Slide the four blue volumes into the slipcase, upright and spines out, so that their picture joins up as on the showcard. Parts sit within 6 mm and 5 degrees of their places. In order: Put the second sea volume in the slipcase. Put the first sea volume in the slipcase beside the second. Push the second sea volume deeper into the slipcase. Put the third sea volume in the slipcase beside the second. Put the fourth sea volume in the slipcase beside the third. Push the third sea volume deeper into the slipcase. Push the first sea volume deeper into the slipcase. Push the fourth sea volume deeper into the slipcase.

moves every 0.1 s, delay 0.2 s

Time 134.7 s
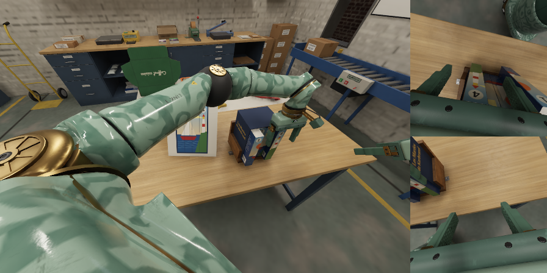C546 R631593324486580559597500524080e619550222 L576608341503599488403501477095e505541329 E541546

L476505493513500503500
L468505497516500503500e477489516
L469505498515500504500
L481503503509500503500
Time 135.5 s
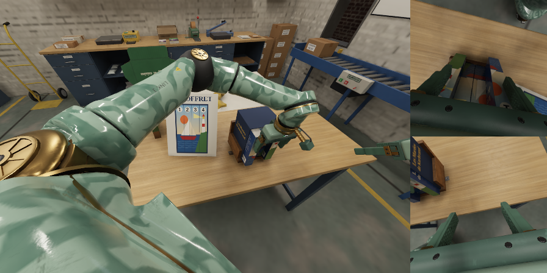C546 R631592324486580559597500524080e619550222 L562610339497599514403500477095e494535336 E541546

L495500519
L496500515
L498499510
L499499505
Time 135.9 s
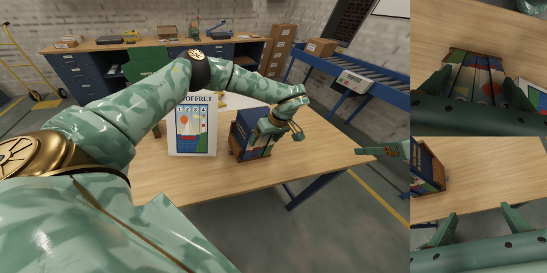C546 R631592324486580559597500524080e619550222 L560611348497599513403500477095e492536337 E541546

hold
hold
hold
L502493488
L504485474501500500515
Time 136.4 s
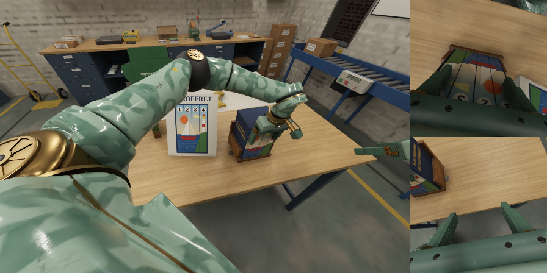C546 R631592324486580559597500524080e619550222 L560610349497599513403500477095e492536338 E541546

L500475469
L495466472
L491459475
L489457477
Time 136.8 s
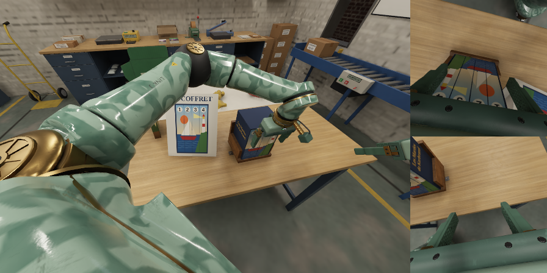C546 R631592324486580559597500524080e619550222 L561604340497599514403500477110e492531337 E541546

L489455477499500500500
L490458478
L493474486
L497491495
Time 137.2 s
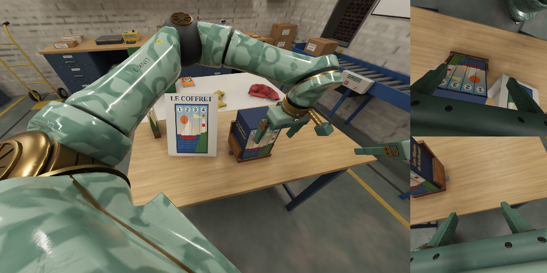C546 R631592324486580559597500524080e619550222 L556583329498599514403501478110e487516335 E541546

hold
hold
hold
hold
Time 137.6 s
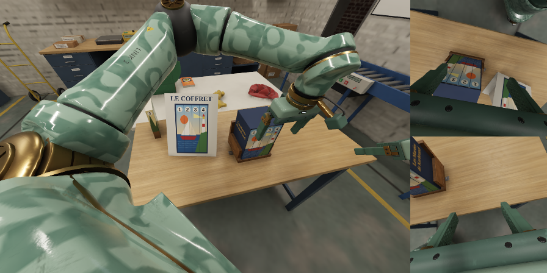C546 R631592324486580559597500524080e619550222 L555579326497599514403500478110e486515335 E541546

L500500499
L501500499
hold
hold
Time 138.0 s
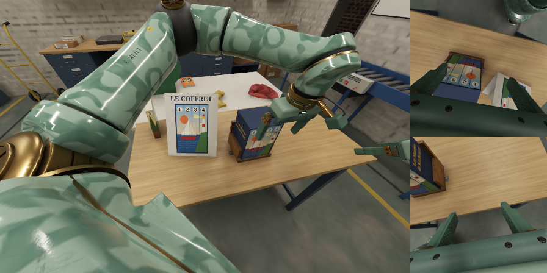C546 R631592324486580559597500524080e619550222 L555579326497599514403500478110e486515335 E541546

hold
hold
hold
hold
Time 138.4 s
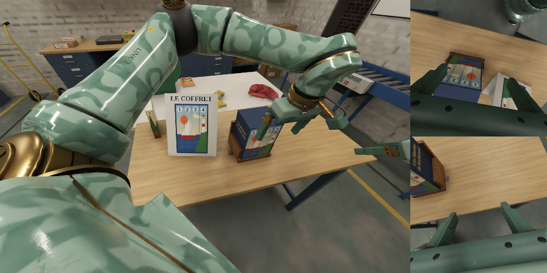C546 R631592324486580559597500524080e619550222 L555579326497599514403500478110e487515335 E541546

hold
hold
hold
hold
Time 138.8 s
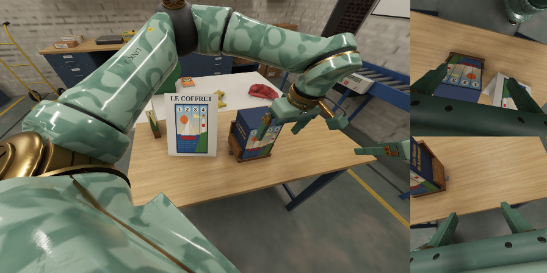C546 R631592324486580559597500524080e619550222 L555579326497599514403500478110e487515335 E541546

done
